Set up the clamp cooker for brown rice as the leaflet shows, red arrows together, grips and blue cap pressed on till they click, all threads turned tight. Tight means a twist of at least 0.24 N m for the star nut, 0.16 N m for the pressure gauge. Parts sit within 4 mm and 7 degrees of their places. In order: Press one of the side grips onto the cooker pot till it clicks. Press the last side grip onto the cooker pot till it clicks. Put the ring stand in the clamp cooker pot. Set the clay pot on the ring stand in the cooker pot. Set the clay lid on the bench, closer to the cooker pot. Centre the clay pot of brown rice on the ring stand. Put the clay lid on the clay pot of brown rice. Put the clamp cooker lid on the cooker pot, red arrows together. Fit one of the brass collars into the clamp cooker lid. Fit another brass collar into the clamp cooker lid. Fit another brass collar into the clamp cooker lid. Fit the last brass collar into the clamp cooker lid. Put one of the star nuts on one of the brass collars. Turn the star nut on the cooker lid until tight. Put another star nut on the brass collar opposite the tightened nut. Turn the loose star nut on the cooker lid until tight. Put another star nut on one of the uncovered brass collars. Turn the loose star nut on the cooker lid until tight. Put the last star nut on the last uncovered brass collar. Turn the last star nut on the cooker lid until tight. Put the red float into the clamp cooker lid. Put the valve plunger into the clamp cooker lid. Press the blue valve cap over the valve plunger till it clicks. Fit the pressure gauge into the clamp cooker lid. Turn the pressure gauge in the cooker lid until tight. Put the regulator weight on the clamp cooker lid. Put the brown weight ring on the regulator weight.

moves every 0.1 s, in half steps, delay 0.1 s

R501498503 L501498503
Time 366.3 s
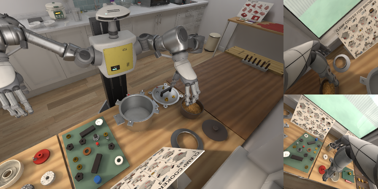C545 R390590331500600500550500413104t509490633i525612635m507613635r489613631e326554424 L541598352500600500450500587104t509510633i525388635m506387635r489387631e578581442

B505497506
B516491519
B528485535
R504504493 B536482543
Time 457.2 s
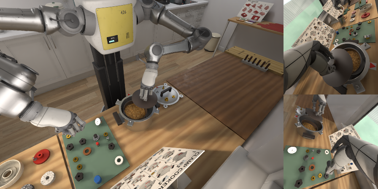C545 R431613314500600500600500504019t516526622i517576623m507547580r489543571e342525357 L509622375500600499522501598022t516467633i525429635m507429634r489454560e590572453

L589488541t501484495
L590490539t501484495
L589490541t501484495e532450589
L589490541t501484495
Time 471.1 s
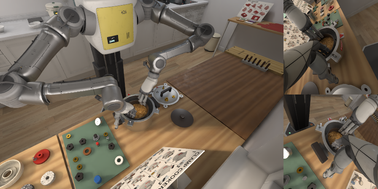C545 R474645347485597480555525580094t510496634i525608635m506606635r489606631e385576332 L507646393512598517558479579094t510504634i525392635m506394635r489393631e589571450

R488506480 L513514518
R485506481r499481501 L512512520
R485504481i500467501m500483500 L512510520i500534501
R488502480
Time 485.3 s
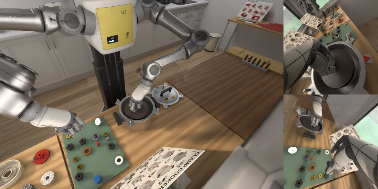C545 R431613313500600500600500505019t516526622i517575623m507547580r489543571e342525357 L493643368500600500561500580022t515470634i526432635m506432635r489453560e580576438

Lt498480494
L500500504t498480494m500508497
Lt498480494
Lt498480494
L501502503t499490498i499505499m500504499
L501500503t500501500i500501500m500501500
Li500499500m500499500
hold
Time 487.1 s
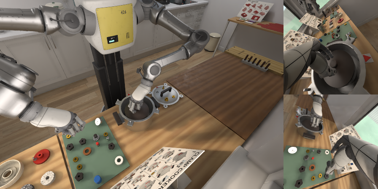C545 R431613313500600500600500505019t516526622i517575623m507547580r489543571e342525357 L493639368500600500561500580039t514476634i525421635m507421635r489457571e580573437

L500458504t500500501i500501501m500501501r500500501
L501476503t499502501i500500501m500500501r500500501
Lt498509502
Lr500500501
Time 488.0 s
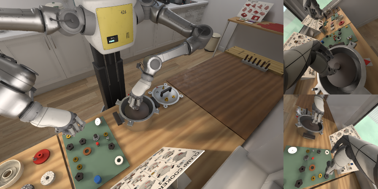C545 R431613313500600500600500505019t516526622i517575623m507547580r489543571e342526357 L493633368500600500561500580036t514475634i525424636m507424635r489456572e581568436

R511496497 L514498496 B493498500
R514496494 L516498495 B491497500
R517498493 L517500493 B490496500
R521498491 L518500492 B489495500
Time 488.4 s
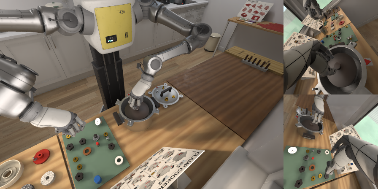C545 R431613313500600500600500505019t516526622i517575623m507547580r489543571e340530357 L493633368500600500561500580036t514475634i525424636m507424635r489456572e579566439

R524498490 L523498487 B488495500
R524498488 L525498486 B486495500
R527496487 L527498487 B485495500
R527496487 L529498488 B485494500
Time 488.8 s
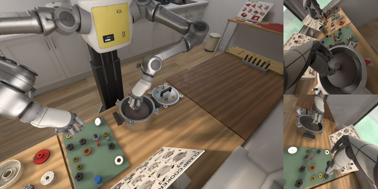C545 R431613313500600501600500505019t516526622i517575623m507547580r489543571e337535356 L493634368500600500561500579036t514475634i525424636m507424635r489456572e575564443

R527496487 L530498486 B485494500
R528498485 L528498485 B484494500
R531500485e523522478 L529498484 B484494500
R530498486e522522480 L528498485 B484494500
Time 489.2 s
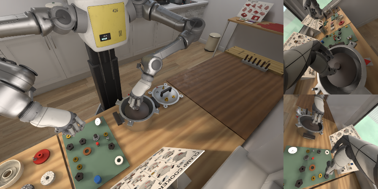C545 R431613313500600501600500505019t516526622i517575623m507547580r489543571e335540356 L493634368500600500561500580036t514475634i525424636m507424635r489456572e570561447

R529496488 L528498485 B485494500
R525498486 L528498485 B485494500
R525498486 L527498487e500478496 B486494500
R524498488 L524498488 B486495500
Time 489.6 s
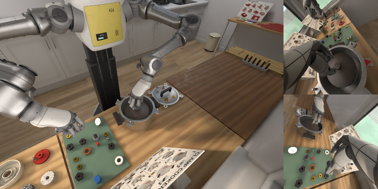C545 R431613313500600501600500505019t516526622i517575623m507547580r489543571e333545355 L493634368500600500561500579036t514475634i525424636m507424635r489456572e565557451

R524496490 L522496489 B487496500
R522498493 L520498492 B489496500
R517496493497502501500 L519498494 B490496500
R515498492 L515500492 B492496500
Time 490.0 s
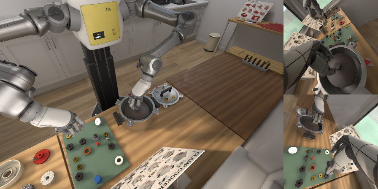C545 R431613314500600500600500505019t516526622i517575623m507547580r489543571e332548356 L493633368500600500561500579036t514475634i525424636m507424635r489456572e561555453

R512498495 L513498493 B493497500
R508498498 L508498498 B495498500
R507498499 L506498501 B496499500
hold
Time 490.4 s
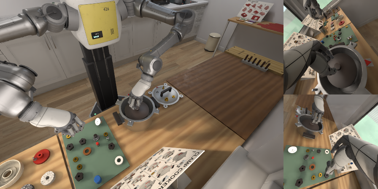C545 R430613313500600500600500504019t516526622i517575623m507547580r489543571e332549356 L492633368500600500561500580036t514475634i525424636m507424635r489456572e558553454

hold
hold
hold
hold
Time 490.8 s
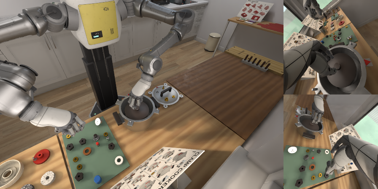C545 R431613313500600500600500504019t516526622i517575623m507547580r489543571e332549356 L493633368500600500561500580036t514475634i525424636m507424635r489456572e558553454

hold
hold
hold
L508490511500494500500
L518482521500488500500t500499500i500501500
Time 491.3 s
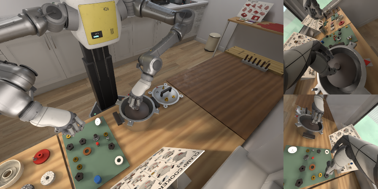C545 R431613313500600500600500504019t516526622i517575623m507547580r489543571e332549356 L493633369500600500559500580036t514475634i525424636m507424635r489456572e559553455

L533486536500478500500
L543494548500470500500
L550502556500464500500
L553502558500462500500
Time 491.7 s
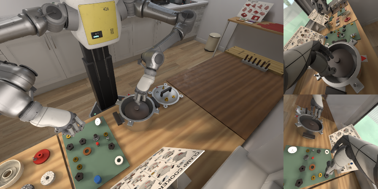C545 R431613314500600500600500504019t516526622i517575623m507547580r489543571e332549356 L500631375500600500545500589034t514474634i525424636m507424635r489456572e563556463

L553504558500462500500
L551506557500462500500
L551508557500462500500
L554510556500462500500e513520566
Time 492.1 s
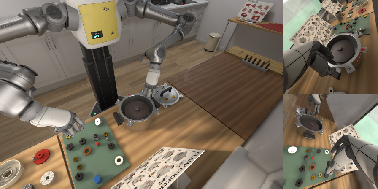C545 R431613313500600500600500504019t516526622i517575623m507547580r489543571e332549356 L512632388500600500516500599034t514474634i525425636m507424635r489456572e570565483

L554512556500462500500e510516562
L551514557500462500500e507518560
L551518557501462498500e504518556
L552520555501464498500
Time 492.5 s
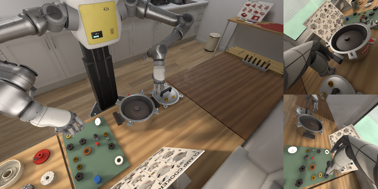C545 R431613314500600500600500504019t516526622i517575623m507547580r489543571e332549356 L523635399500600500488500599034t514474634i525425636m507424635r489456572e571569497

L551522554500462500500
L551522554500462500500
L552522555501462498500
L551524554501462498500
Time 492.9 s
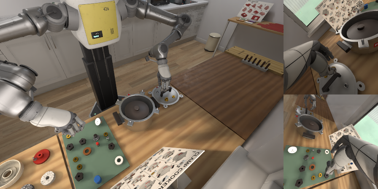C545 R431613314500600500600500504019t516526622i517575623m507547580r489543571e332549356 L534640410500600500462500592034t514474634i525425636m507424635r489456572e571572509

L547522552500464500500e496508541
L544522549500468500500
L533524536501476498500
L520524522501486498500
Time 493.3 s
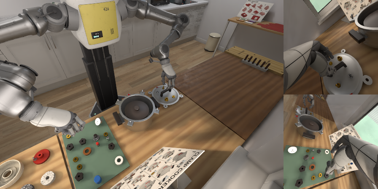C545 R431613314500600500600500504019t516526622i517575623m507547580r489543571e332549356 L543645419500600499442500581034t514474634i525425636m507424635r489456572e570574517

L508516511500494500500
L502506505500498500500
hold
hold
hold
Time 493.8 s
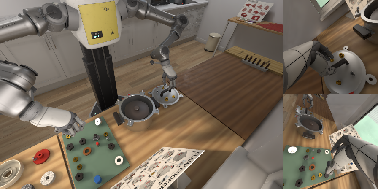C545 R431613314500600500600500504019t516526622i517575623m507547580r489543571e332549356 L544647421500600500439500580034t514474634i525425636m507424635r489456572e570576518

hold
L497498501
hold
hold
L499498502
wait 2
L501520503
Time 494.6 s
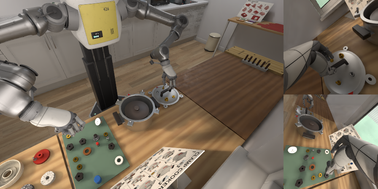C545 R431613314500600500600500504019t516526622i517575623m507547580r489543571e332549356 L544647420500600500439500580034t514474634i525425636m507424635r489456572e570576518

L503542504t500498500i500503500m500501500
L501552503t501496500i500504500m500504500
L501546503t501491498i500505499m500503499r500500499e492524494
L501528503t500499500i500502500m500501500r500500499
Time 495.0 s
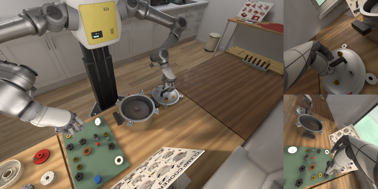C545 R431613314500600500600500504019t516526622i517575623m507547580r489543571e332549356 L544655420500600500439500580029t515472634i525428636m507426635r489456572e568581518

L499508502t500501500r499500500
Lt500493498i500504499m500504499r500500499
Lt500500501i500502500m500500501r500500501
Lt500498501i500504500m500503501
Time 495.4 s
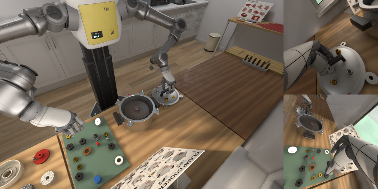C545 R431613314500600500600500504019t516526622i517575623m507547580r489543571e332549356 L544658420500600500440500580021t516467633i525431635m507428634r489456571e568582518

Lt500500502i500503501m500503501r500500501
Lt501496500i500505500m500505500
Lt501494500i500501500m500506500
Lt501494500m500505500
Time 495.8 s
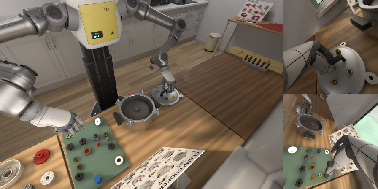C545 R431613313500600500600500504019t516526622i517575623m507547580r489543571e332549356 L544657420500600500439500580017t516466635i525433636m507432636r489457572e568582518

Lt500499500m500506500
Lt501488496i499509498m500506497r500500498
Lt503476490i498515495m499511494r500500497
Lt504466484i497519493m499516491r500500497
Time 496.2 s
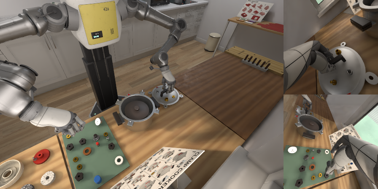C545 R431613313500600500600500504019t516526622i517575623m507547580r489543571e332549356 L545657420500600500439500580013t516464634i526435636m507434636r489456570e568582518

Lt504467485r500500497
Lt504467485i497519493r500500497
Lt504467485m499516492r500500497
Lt504467485r500500497
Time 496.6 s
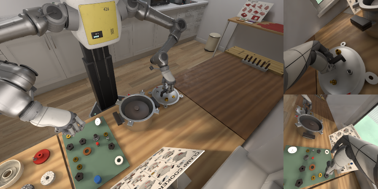C545 R431613314500600500600500504019t516526622i517575623m507547580r489543571e332549356 L544658420500600500439500580012t516463634i526435636m507435635r489456566e568582518

Lt504467485r500499497
Lt504467485r500499497
Lt504467485r500499497
Lt504467485
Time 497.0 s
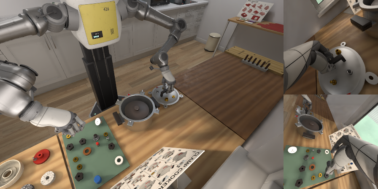C545 R431613314500600500600500504019t516526622i517575623m507547580r489543571e332549356 L545658420500600500439500580012t516463634i526435636m507435635r489455562e568582518

Lt504467485r500499498
Lt504467485
L499492502t503467485r500498499
L499486502t503467485
L499478502t503467485
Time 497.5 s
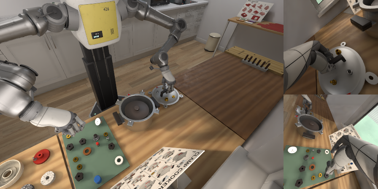C545 R431613313500600500600500504019t516526622i517575623m507547580r489543571e332549356 L544657421500600500439500580012t516463634i526435636m507435635r489453560e568582518

L499472502t504467485
L499472502t503467485
L500468500t503467485
Lt503467485
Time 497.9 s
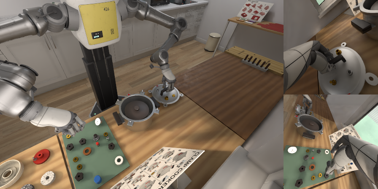C545 R431613314500600500600500504019t516526622i517575623m507547580r489543571e332549356 L544653421500600500439500580012t516463634i526435636m507435635r489453560e568579518

Lt503467485
L498494504t503467485
Lt503467485
Lt503467485
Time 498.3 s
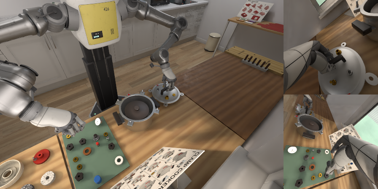C545 R431613313500600500600500504019t516526622i517575623m507547580r489543571e332549356 L545652420500600500440500580012t516463634i526435636m507435635r489453560e569579518

Lt503467485
L499484502t503467485
L498472499t503467485
L493456496t503467485
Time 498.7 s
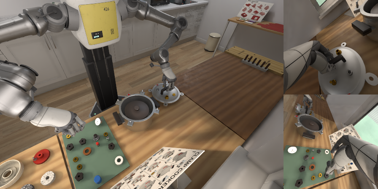C545 R431613314500600500600500504019t516526622i517575623m507547580r489543571e332549356 L545651420500600500439500580012t516463634i526435636m507435635r489453560e569578518

L487444491t503467485
L482432486500502500500t503467485
L478424482500504500500t503467485e511464467
L474420477500504500500t503467485e512462461
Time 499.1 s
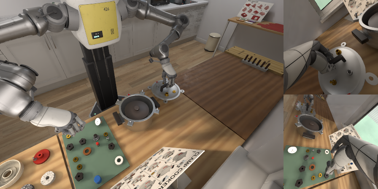C545 R431613314500600500600500504019t516526622i517575623m507547580r489543571e332549356 L541639417500600500440500580012t516463634i526435636m507435635r489453560e571573515

L469422472500504500500t503467485e509468453
L465426468500504500500t503467485e507472445
L461432463500504500500t503467485e504474437
L456438459500504500500t503467485e501482430
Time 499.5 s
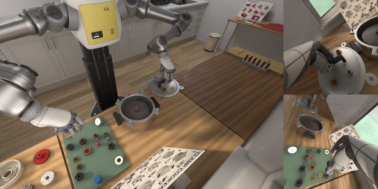C545 R431613313500600500600500504019t516526622i517575623m507547580r489543571e332549356 L535625411500600500443500582012t516463634i526435636m507435635r489453560e572567505

L452446454500504500500t503467485e496490423
L448456452500504500500t503467485e491494418
L446466449500504500500t503467485e486498416
L442476447500504500500t503467485e481504413
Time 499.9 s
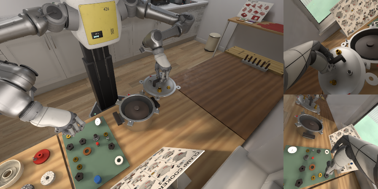C545 R431613313500600500600500504019t516526622i517575623m507547580r489543571e332549356 L524618400500600500445500583012t516463634i526435636m507435635r489453560e570567488

L441482444500504500500t503467485e476504413
L442490447500504500500t503467485e472508417
L442490447498504499500t503467485e471508423
L442490447498504499500t503467485e466508423
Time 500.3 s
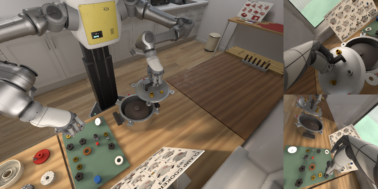C545 R431613313500600500600500504019t516526622i517575623m507547580r489543571e332549356 L512616388500600501447500585012t516463634i526435636m507435635r489453560e564569471

L442490447498504499500t503467485e464506427
L442488447500504500500t503467485e462502430
L444490448499504502500t503467485e459500433
L448490449497504501500t503467485e459498437
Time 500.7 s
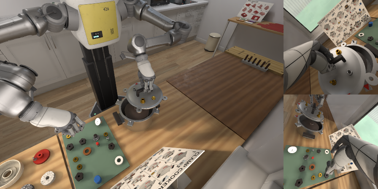C545 R431613313500600500600500504019t516526622i517575623m507547580r489543571e332549356 L500616376500600501450499586012t516463634i526435636m507435635r489453560e556570456

L455492458t503467485e464500449
L466496471498502499500t503467485e471502462
L479504484t503467485e482506479
L491506495t503467485e491506491
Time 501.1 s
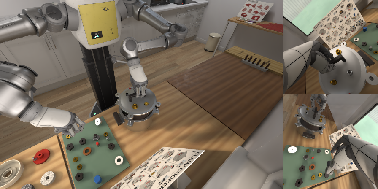C545 R431613313500600500600500504019t516526622i517575623m507547580r489543571e332549356 L493617369500600501451500587012t516463634i526435636m507435635r489453560e550570448

Lt503467485e498504499
Lt503467485
Lt503467485
Lt503467485
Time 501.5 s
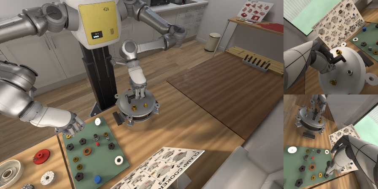C545 R431613313500600500600500504019t516526622i517575623m507547580r489543571e332549356 L492618368500600500451500587012t516463634i526435636m507435635r489453560e549571448

Lt503467485
Lt503467485
Lt503467485
Lt503467485
Lt503467485
Lt503467485
Lt503467485
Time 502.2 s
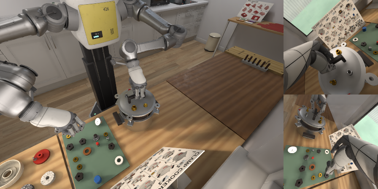C545 R431613313500600500600500504019t516526622i517575623m507547580r489543571e332549356 L492618368500600500451500587012t516463634i526435636m507435635r489453560e549571448

L500492504t503467485
L500498504497500501500t503467485
L502504505496498500500t503467485
L502504505t503467485
Lt503467485
Lt503467485
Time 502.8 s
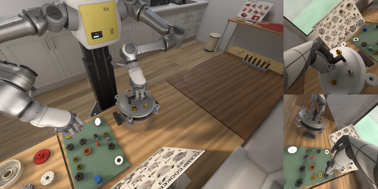C545 R431613313500600500600500504019t516526622i517575623m507547580r489543571e332549356 L493620369500600498450501587012t516463634i526435636m507435635r489453560e549573449

Lt503467485
Lt503467485
L500500504t503467485
L500512504t503467485e499506502
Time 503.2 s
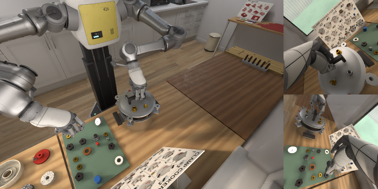C545 R431613313500600500600500504019t516526622i517575623m507547580r489543571e332549356 L492620369500600498450501587012t516463634i526435636m507435635r489453560e549574449

L501520503t503467485i497519492e497508501
L501520503498500499500t503467485e496512503
L500522504t503467485i496519492e496514503
L500520504t503467485e496514503
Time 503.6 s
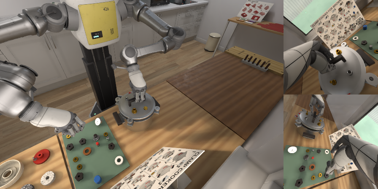C545 R431613313500600500600500504019t516526622i517575623m507547580r489543571e332549356 L493626369500600498450502587012t516463634i527435636m507435635r489453560e549577449

L500510504t503467485e497508501
Lt503467485e498502499
Lt503467485
Lt503467485
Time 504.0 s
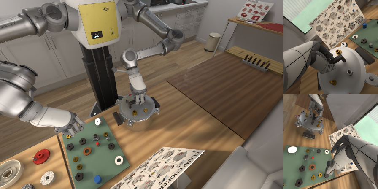C545 R431613313500600500600500504019t516526622i517575623m507547580r489543571e332549356 L493629369500600498450502587012t516463634i525435636m507435635r489453560e548578450

L501498503t502475490i498515494m499512494
Lt501491497i499505498m500504498
L501496503t500500499i500499500m500499500
Lt500501500
Li500499500m500499500
